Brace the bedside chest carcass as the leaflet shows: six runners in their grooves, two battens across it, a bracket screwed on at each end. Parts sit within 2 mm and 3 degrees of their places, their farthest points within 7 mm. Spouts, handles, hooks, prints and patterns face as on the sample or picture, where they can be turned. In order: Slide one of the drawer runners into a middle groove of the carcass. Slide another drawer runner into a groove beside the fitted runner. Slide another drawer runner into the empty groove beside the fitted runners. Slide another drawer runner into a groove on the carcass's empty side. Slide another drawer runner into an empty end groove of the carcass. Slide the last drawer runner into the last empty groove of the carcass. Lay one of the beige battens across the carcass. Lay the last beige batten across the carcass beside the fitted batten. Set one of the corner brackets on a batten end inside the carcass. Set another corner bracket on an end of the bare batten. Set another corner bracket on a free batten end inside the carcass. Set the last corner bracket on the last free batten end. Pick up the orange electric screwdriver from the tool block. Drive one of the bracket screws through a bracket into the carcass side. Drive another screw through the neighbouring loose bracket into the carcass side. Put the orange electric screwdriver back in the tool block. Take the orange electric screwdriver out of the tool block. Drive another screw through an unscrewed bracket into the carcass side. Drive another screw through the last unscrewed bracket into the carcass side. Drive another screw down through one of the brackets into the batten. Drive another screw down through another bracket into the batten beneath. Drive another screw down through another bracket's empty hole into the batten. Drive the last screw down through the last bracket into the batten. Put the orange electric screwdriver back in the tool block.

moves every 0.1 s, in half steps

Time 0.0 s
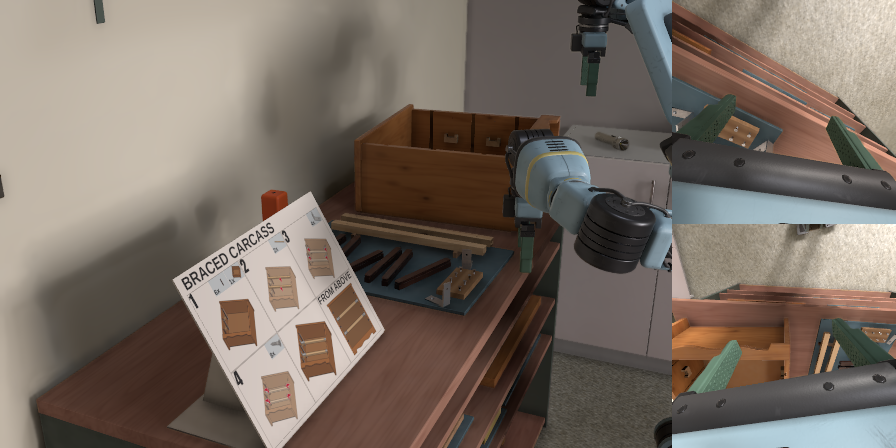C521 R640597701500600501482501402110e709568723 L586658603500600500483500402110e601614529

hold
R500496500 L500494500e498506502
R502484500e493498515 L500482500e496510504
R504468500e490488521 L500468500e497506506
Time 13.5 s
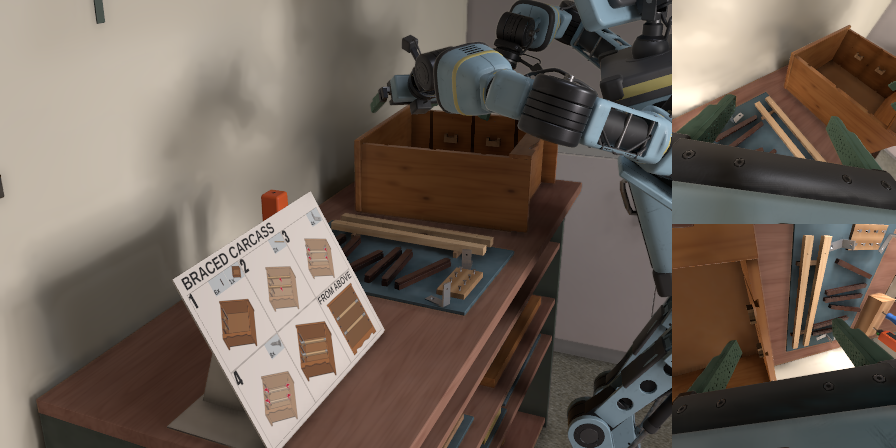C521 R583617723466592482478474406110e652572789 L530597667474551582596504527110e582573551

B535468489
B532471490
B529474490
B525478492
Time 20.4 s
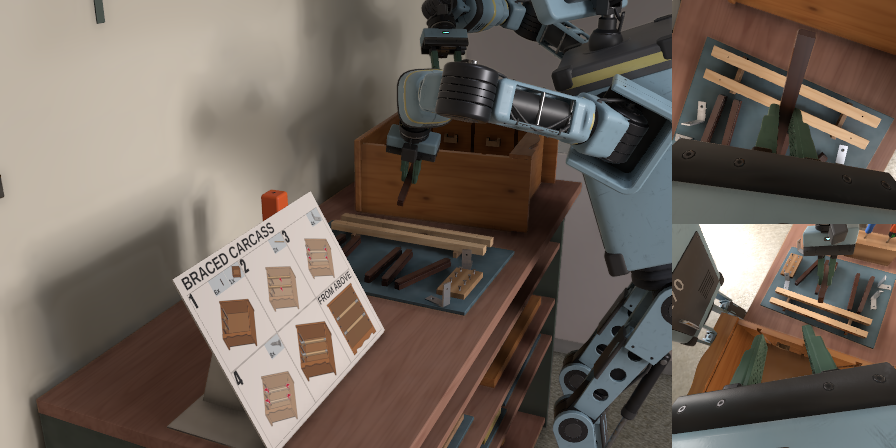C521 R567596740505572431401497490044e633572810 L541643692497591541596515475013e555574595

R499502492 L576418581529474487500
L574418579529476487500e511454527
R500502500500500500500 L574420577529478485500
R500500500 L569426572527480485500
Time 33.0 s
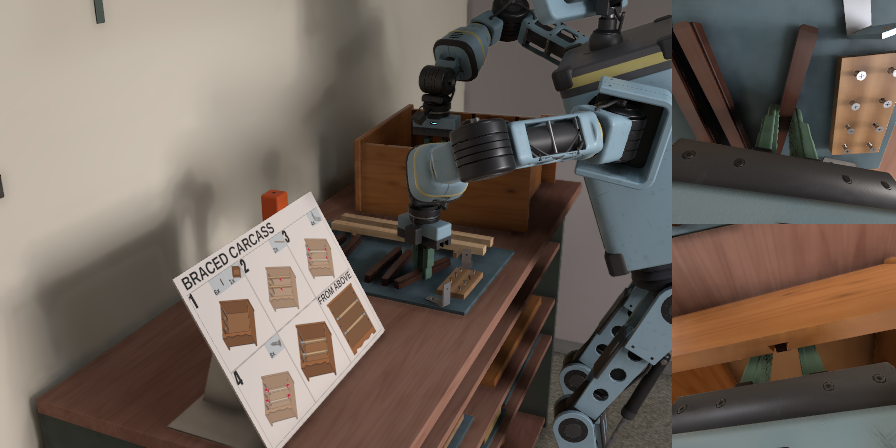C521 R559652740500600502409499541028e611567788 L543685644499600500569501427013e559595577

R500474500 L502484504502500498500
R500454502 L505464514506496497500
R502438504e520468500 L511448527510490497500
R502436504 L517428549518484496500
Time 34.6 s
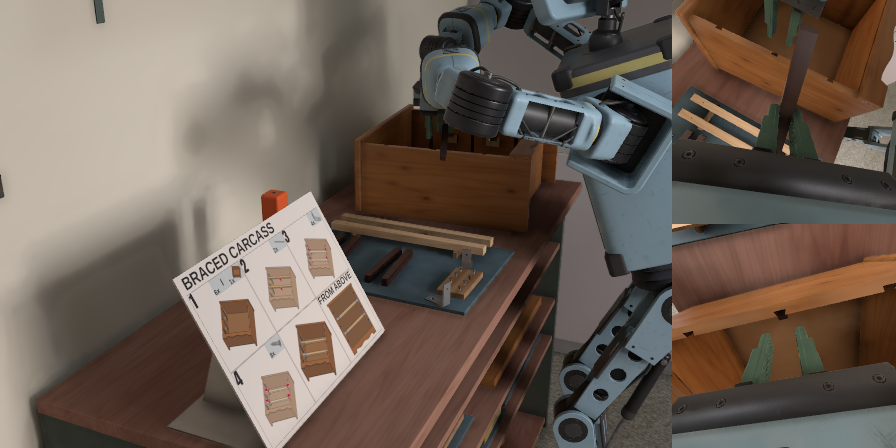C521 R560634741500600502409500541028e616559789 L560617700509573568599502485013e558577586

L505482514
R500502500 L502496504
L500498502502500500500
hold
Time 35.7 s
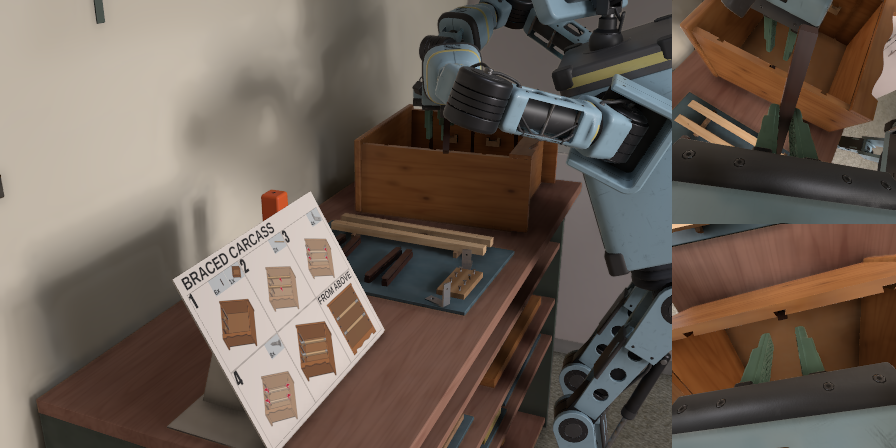C521 R560634741500600502409500541028e616559789 L561615702509571570599500487013e558576586

hold
hold
R501486494492496503500
R502468484480492504500
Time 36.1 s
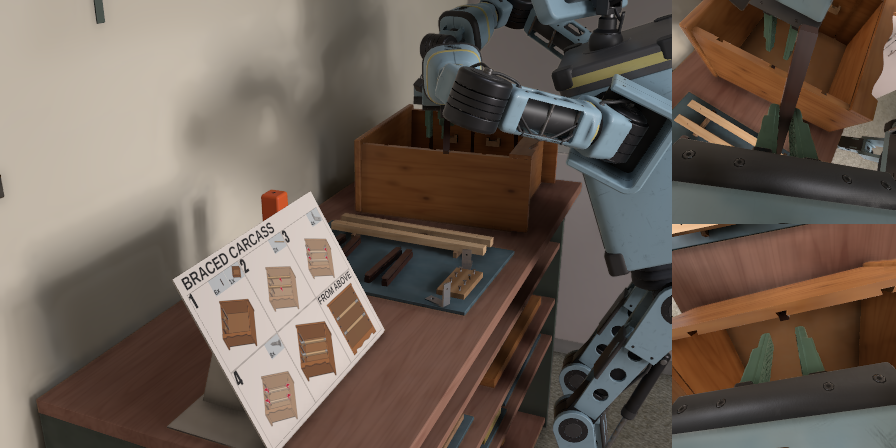C521 R560632740499600497408500539028e617559790 L561615702509571570599500487013e558576587

R505440471465488507500
R510416459451484511516
R513394449439478516500e545526556 L500500500
R513386443432478521500e541534552
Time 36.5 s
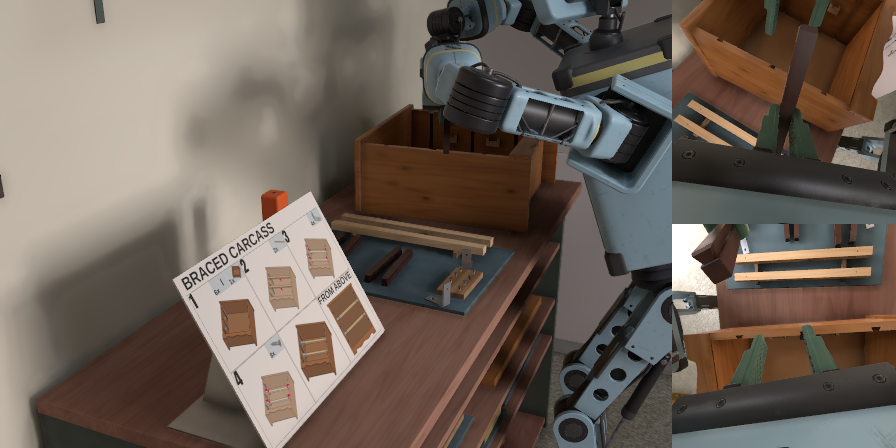C521 R562612730493591458403504524044e625563800 L561615702509571570599501487013e558576587

R509398447440482520500e528538542
R508422455451486517500e517530527
R505456465469490509500e503520512
R502482476482494504500
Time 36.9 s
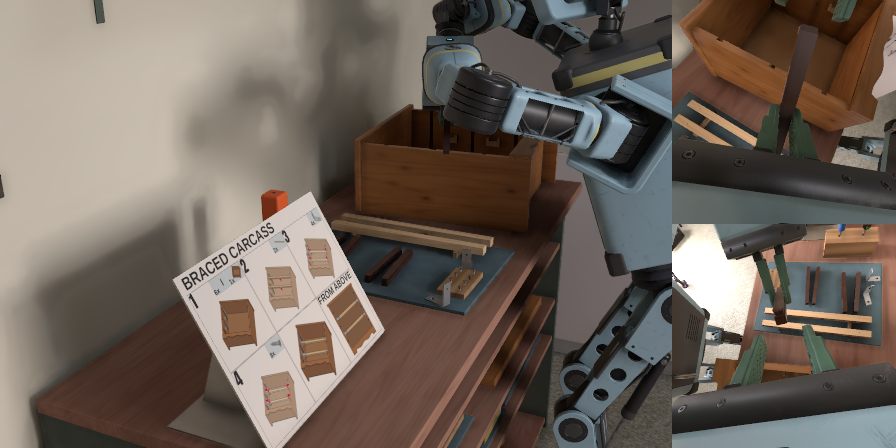C521 R564598721490573432401500514044e629569806 L561615702509571570599500487013e558576587

R499494488492498503500
hold
hold
R500504496500500500488
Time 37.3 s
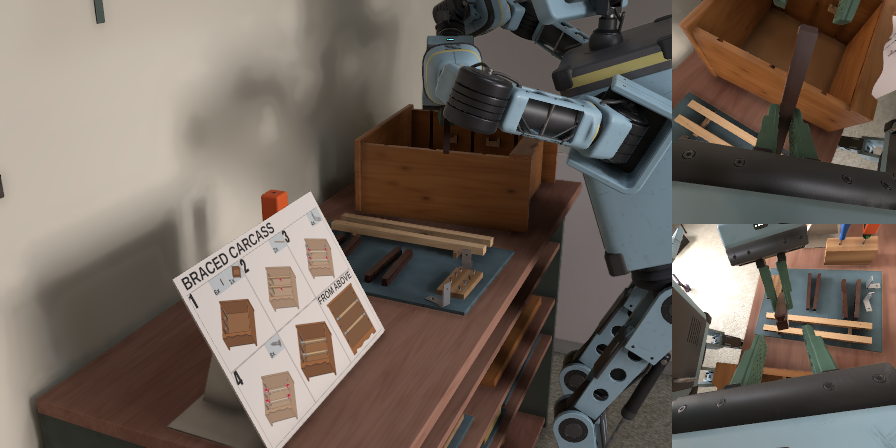C521 R564598720490571430401499514043e629570807 L561615702509571570599501487013e558576586

R499508490
R496516484502498500500
R496524478
R495528472
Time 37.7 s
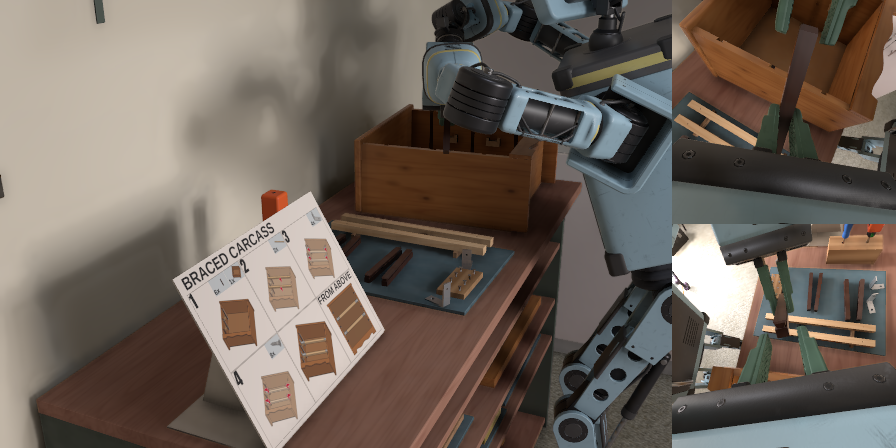C521 R563602716491572431401499513032e627571805 L561615702509571570599500487013e558576587

R495528472
R498524478
R499516486
R499508494
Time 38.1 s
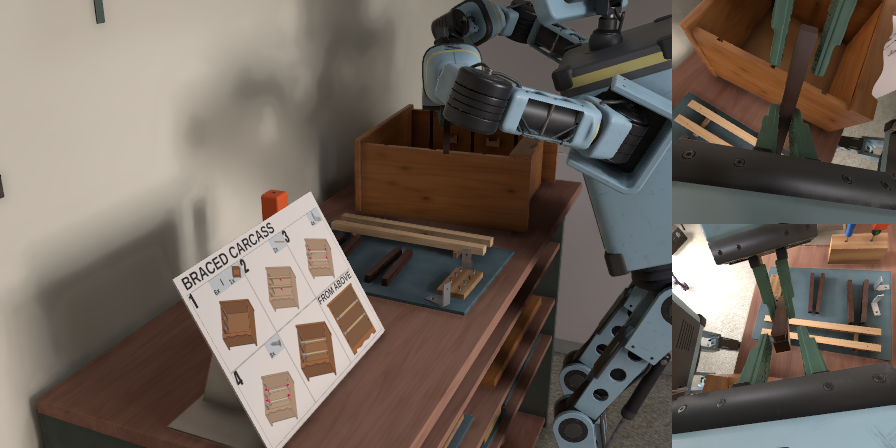C521 R563606712491572431401499513032e624572804 L561615702509571570599500487013e558576587

R500502498
hold
hold
R500498500502500500493
hold
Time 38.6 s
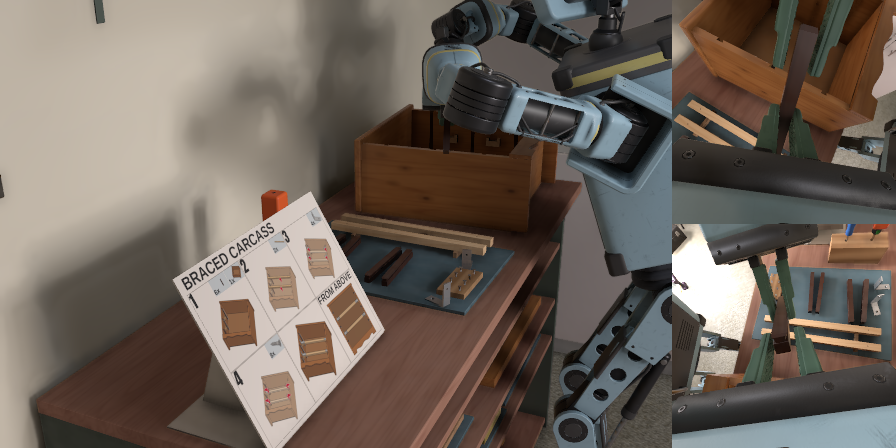C521 R563606712490572431401499513025e623572803 L561615702509571570599500487013e558576587

hold
hold
R500500498500500500475
hold
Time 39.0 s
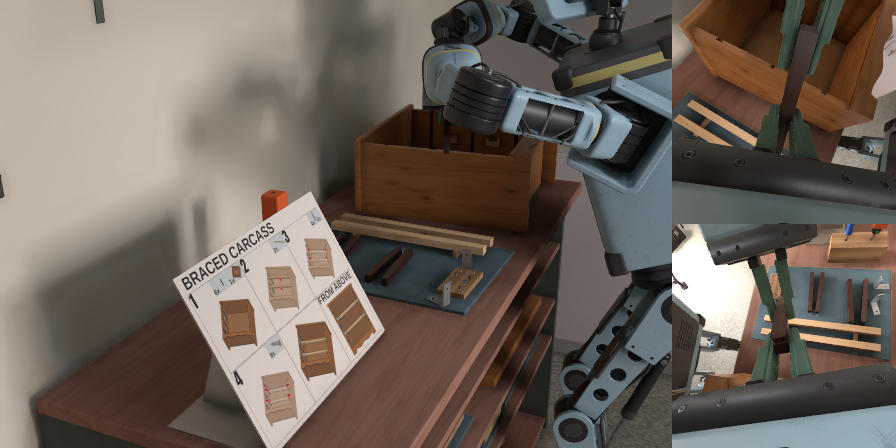C521 R563606712490572431401499513013e623572803 L561615702509571570599500487013e558576586

hold
R500500500
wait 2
L500500500500500500521
hold
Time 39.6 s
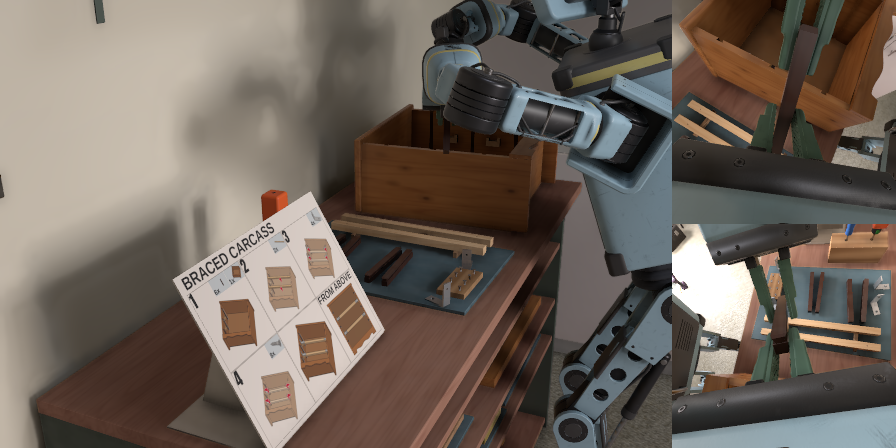C521 R563606712490572431401499513013e623572803 L561615702509571570599501487027e558576586

hold
hold
L500498498
L499492492
R504500502502502498500 L494490480498500500500
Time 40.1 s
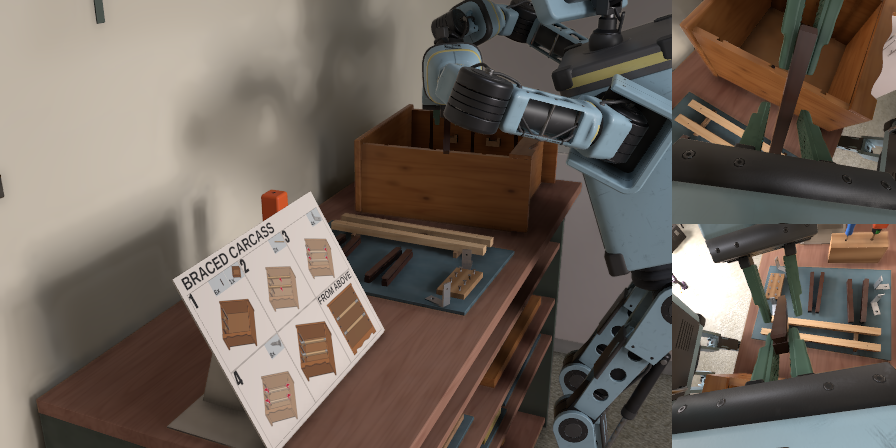C521 R563606712491572431401499513013e623572803 L561614701509571570599500487034e558576586

R511498507508502497500 L487496465494502503500
R526496516519506492500 L477514448486504505500
R547492530537512486500 L464536433479506508500
R568488544555518483500e542408472 L452558422473508509500e511512473
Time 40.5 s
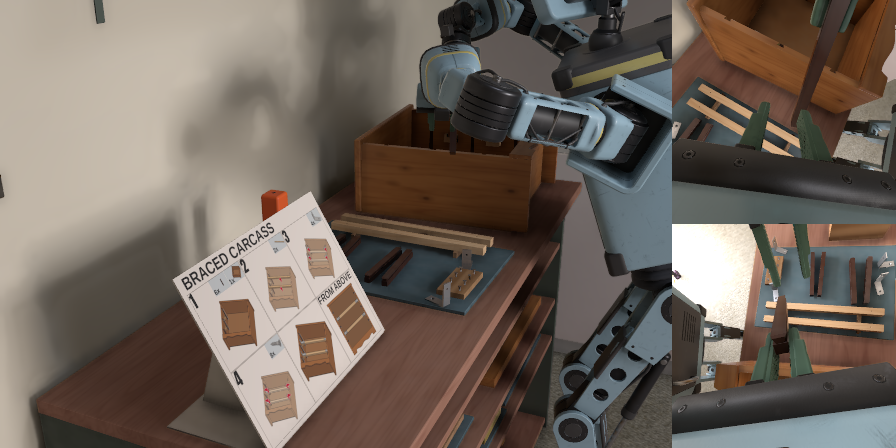C521 R568605716492582444402503519013e627564802 L556617690508578563599503484034e561579580

R586486554566522480500e543408464 L446576415467510511500
R586490558566524480500e527438469 L441586411463510512532
R573496551557522483500e504474480 L439592409461510512500
R550502535541514488500e493490487 L437588412463512512500
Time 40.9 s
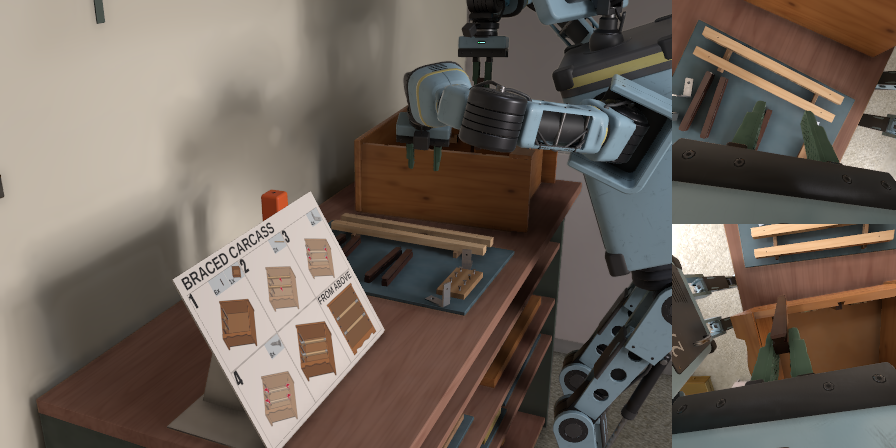C521 R586603727497599488407502537013e633550796 L544635671505592540597505475051e562582576

R526510520524508494500e489500493 L439588409463512510500
R511508507510504497500e492504499 L441586411463512508500
R504504502e496504500 L444586417463512508500
L451578430469510507500
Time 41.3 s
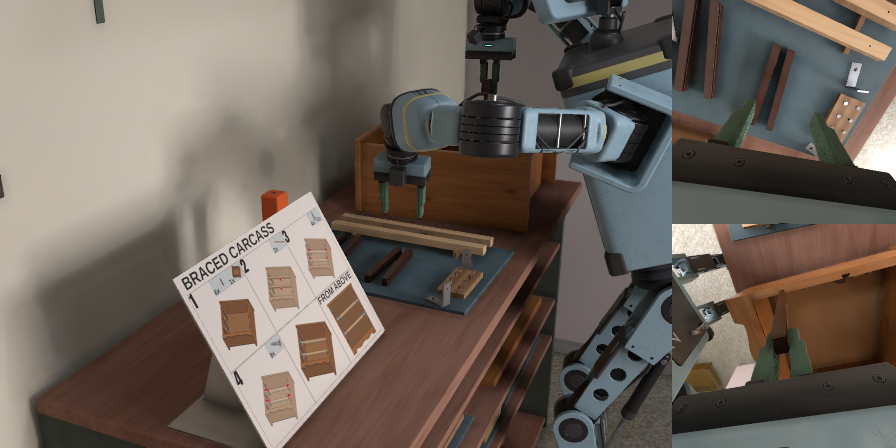C521 R589604730500600499409500541013e632551795 L531655651502599512593502465066e561586576

L463568447476506506500
L477548466484504504500
L488530483
L495516494498502502500
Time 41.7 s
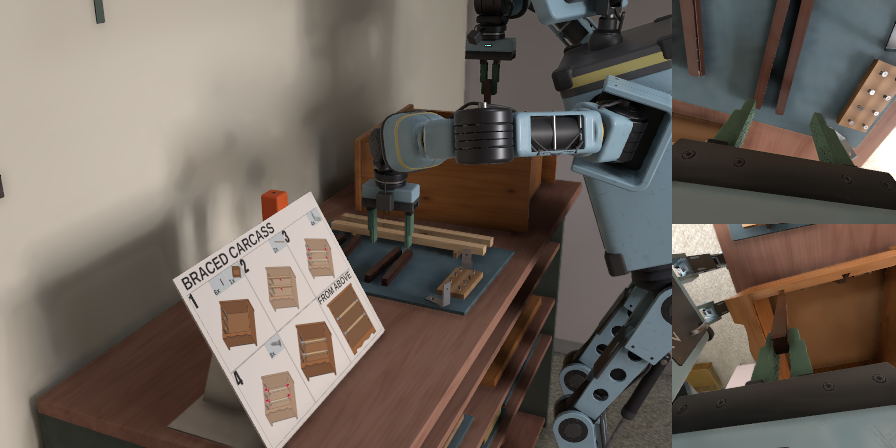C521 R589604730500600499409500541013e632551795 L525666643500600500592500461066e559590578

hold
hold
hold
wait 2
L500498502
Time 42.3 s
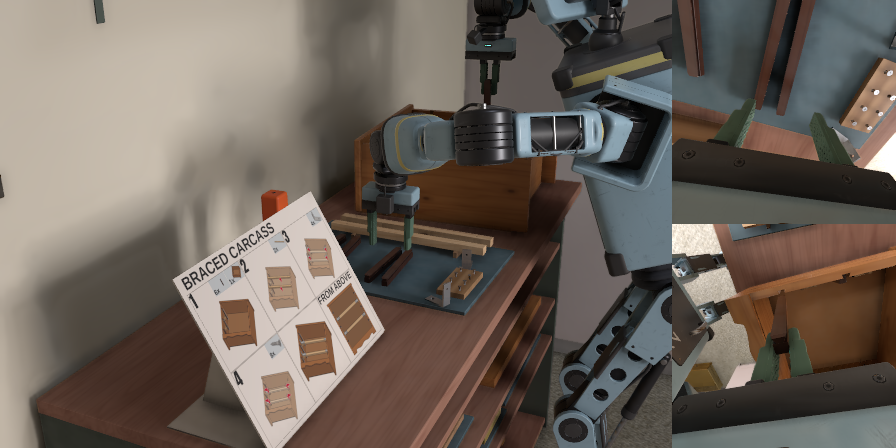C521 R589604730500600499409500541013e632551795 L525667643499600500592501460066e560590577

hold
hold
hold
R500500496502500500500 L500506500500500500461
R497500494504498500500 L500516500
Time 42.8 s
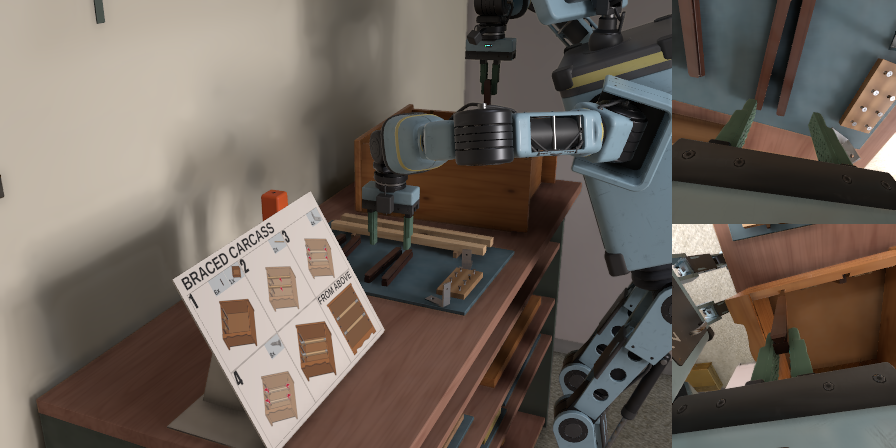C521 R589604730500600500409500541013e631550795 L525667643499600500592501460056e559590578

R497502490 L502528498
R495502488504500500500 L502540500
R497502490 L502550500500498498500e493514509
R497502494502500502500 L500554500e491514513
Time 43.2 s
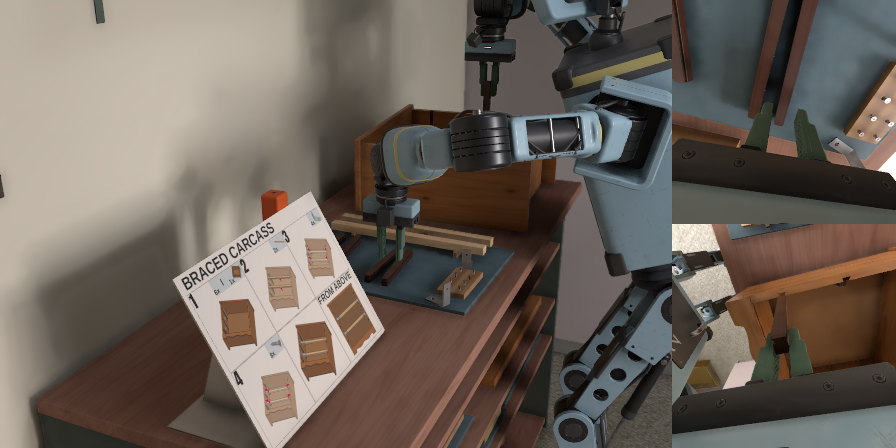C521 R589605728500600502408499540013e629549792 L526675643500600500592500461027e558593579

L500548500500500500500
L500542500
L502530500
L500518500
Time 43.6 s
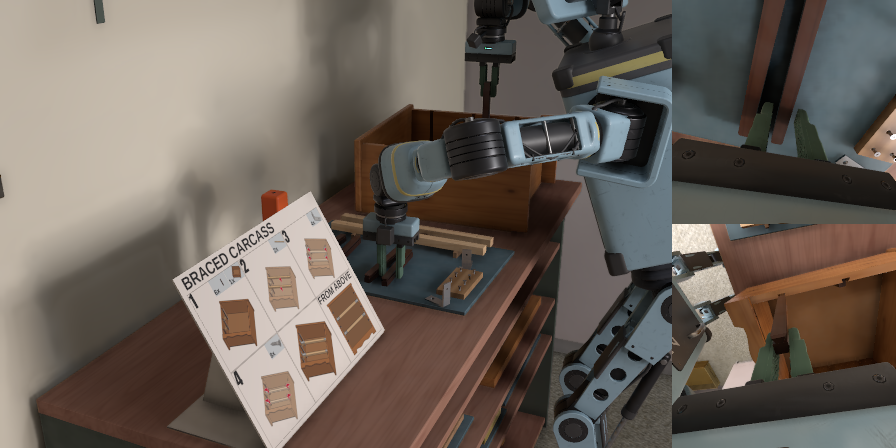C521 R588605728500600503408499540013e629549792 L526684643500600500592500461027e557596581

R500498500
hold
L500500500
hold
hold
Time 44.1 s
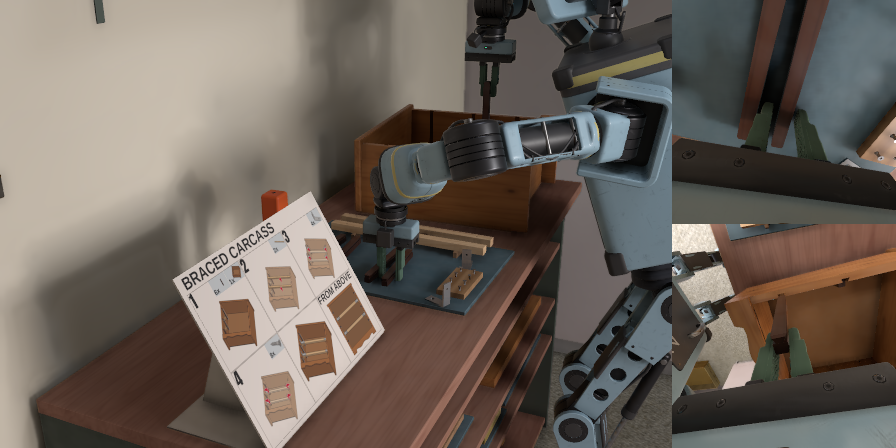C521 R588605727500600503408498540013e629549792 L526685643500600500592500461027e557597581

R500502498 L500500500500500500473
R500504498
R500506500
R500508502
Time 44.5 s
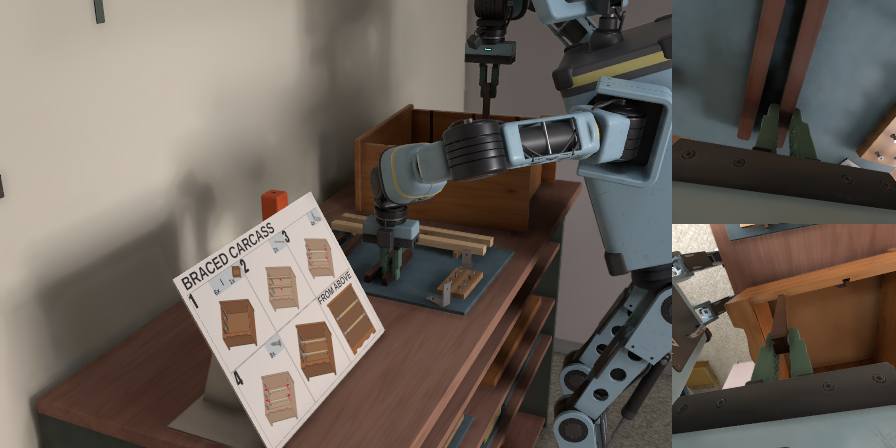C521 R588606727500600503408498540013e629549792 L526685643500600500592500461013e557597581

R500510502
R502510500
R502512498
R500516498
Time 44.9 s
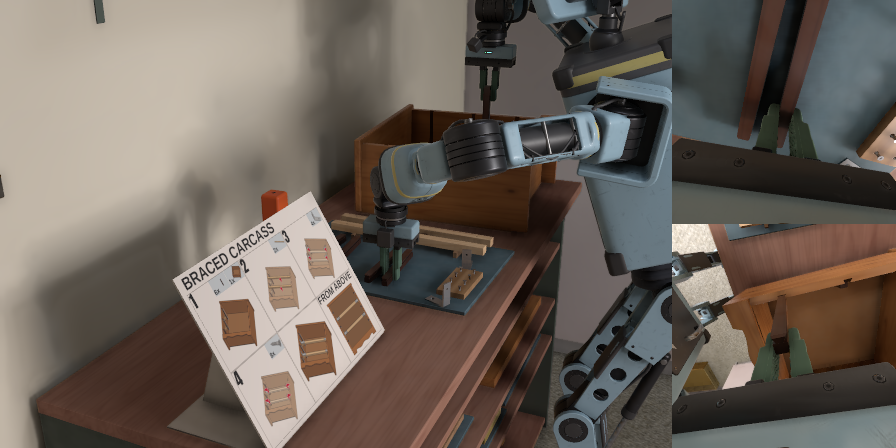C521 R589608727499600503408498540013e628550792 L526685643500600500592500461013e557597581

R500516500
hold
hold
R500520500
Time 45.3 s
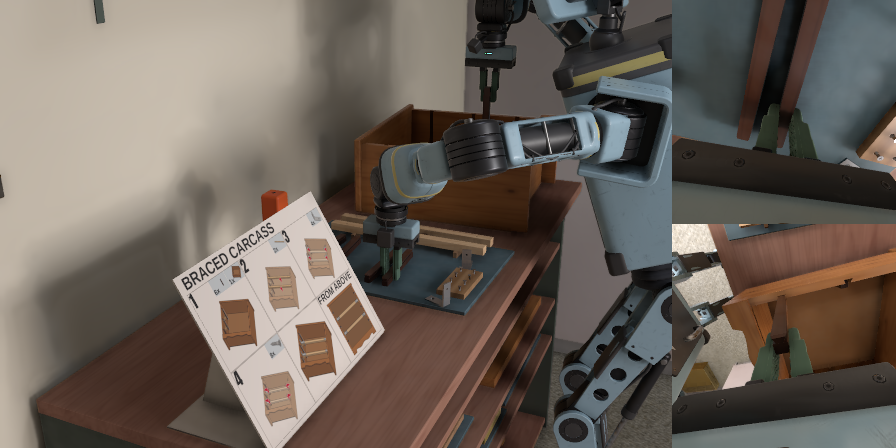C521 R589608727499600503409498540013e628550792 L526685643500600500592500461013e557597581

R500530500
R500548500
R500566500
R500582500
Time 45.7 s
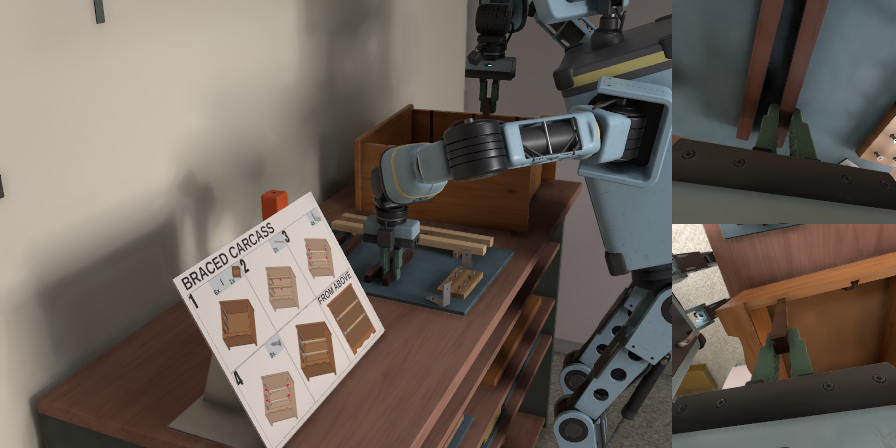C521 R589617727499600503409498540013e626553793 L526685643500600500592500461013e557597581

R500590500e474528500
R500594498e472528497
R500594498e468534497
R502596498e465538495
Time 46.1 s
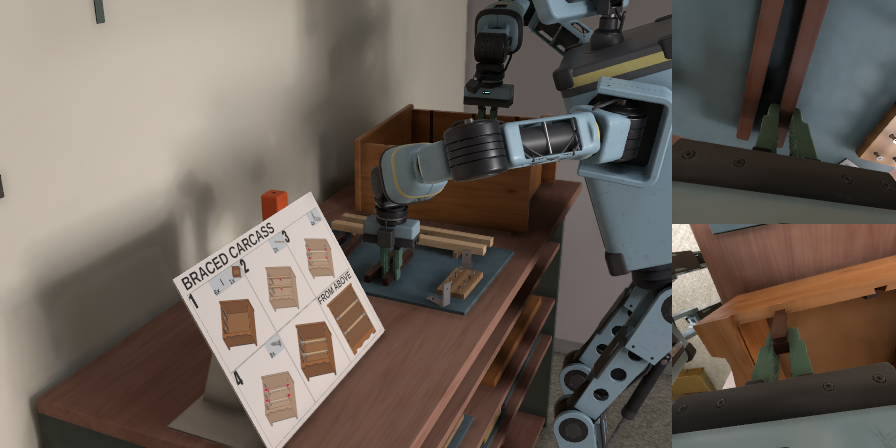C521 R588633728499600502409498540013e622558794 L526685643500600500592500461013e557597581

R502596498e465536491
R502592498
R502584498
R504572498502500498500
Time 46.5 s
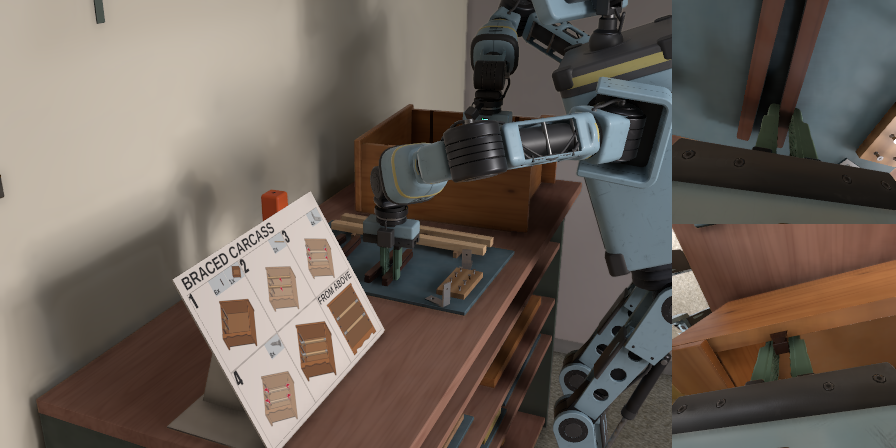C521 R588649728499600502409498540013e616565793 L526685643500600500592500461013e557597581

R504560498
R504546498
R504532498
R504528498
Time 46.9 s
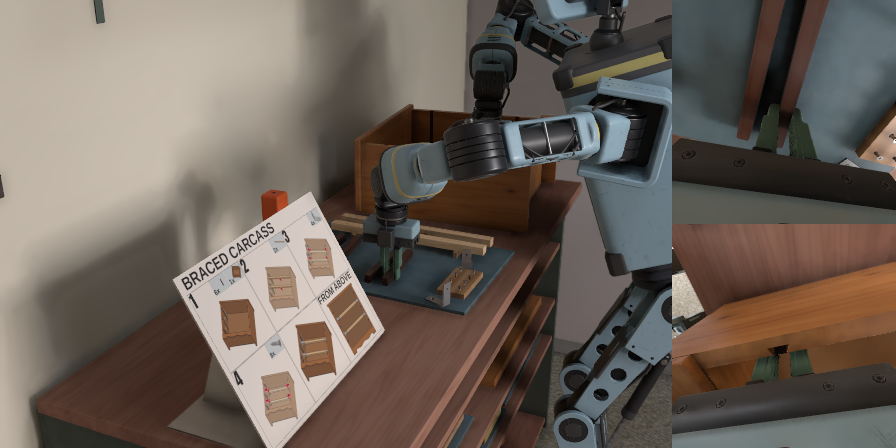C521 R588653728499600502409498540013e614568793 L526685643500600500592500461013e557597581

hold
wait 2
R502514498
R500504500
R500500500
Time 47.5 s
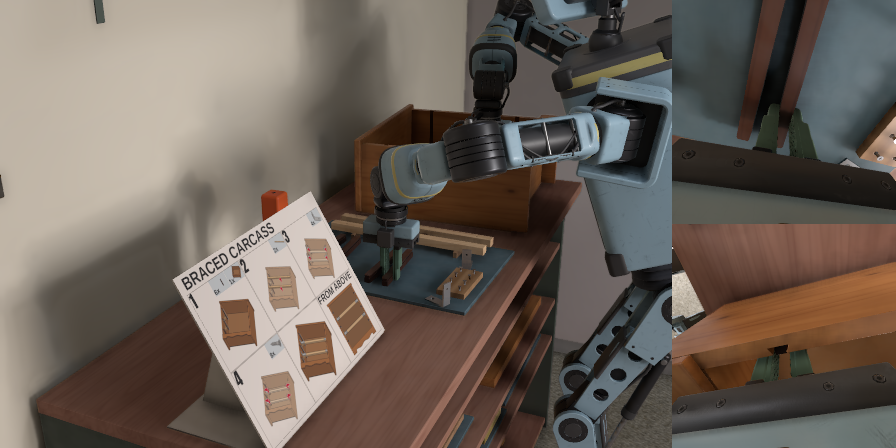C521 R588653728499600502408498540013e614569793 L526685643500600500592500461013e557597581

R500500500502500498515
hold
hold
hold
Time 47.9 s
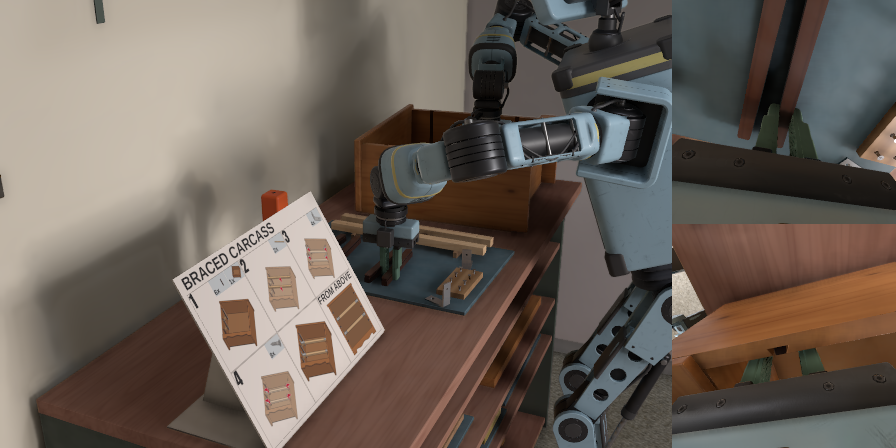C521 R588653728499600502409498540028e614568793 L526685643500600500592500461013e557597581

R502500500
R502488500e503488494 L502494500
R500474502 L502482502
R500452502 L509464511506500497500
